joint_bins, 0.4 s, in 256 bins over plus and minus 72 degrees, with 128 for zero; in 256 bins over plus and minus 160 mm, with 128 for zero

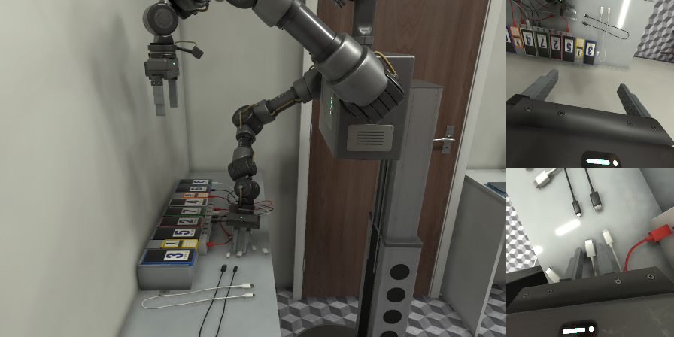R joints 63 11 -119 90 -22 -22 -106, 404 36 823, 9 49 -87, 98 -18 0, 25. L joints 133 12 -126 80 -74 46 151, 571 183 1339, 0 0 -100, 0 100 0, 110. Torso joints 895. Base. Camera 299 1087 1502, 5 -94 -34, -100 -6 0

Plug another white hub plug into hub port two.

127 127 128 126 129 129 127 58 128 128 128 128 128 128 128 255 128 128 128 128
